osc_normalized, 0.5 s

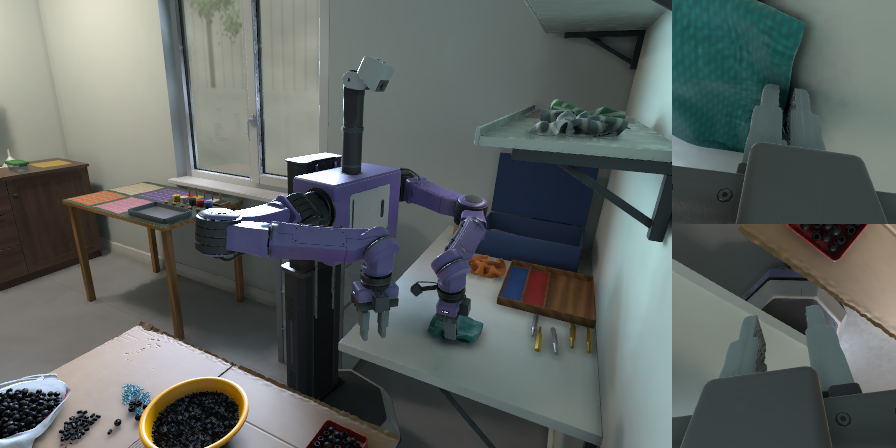R 380 -307 111, 0 0 -100, -54 -84 0, 33. L 462 -62 28, 2 21 -98, 20 -96 -21, 9. Base. Camera 842 -967 651, -62 71 -33, 75 67 2

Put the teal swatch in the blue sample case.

[0.000, 0.000, 0.000, 0.000, 0.000, 0.000, 0.30, 0.018, -0.099, -0.010, -0.117, -0.034, 0.005, 0.54, 0.000, 0.000, 0.000]
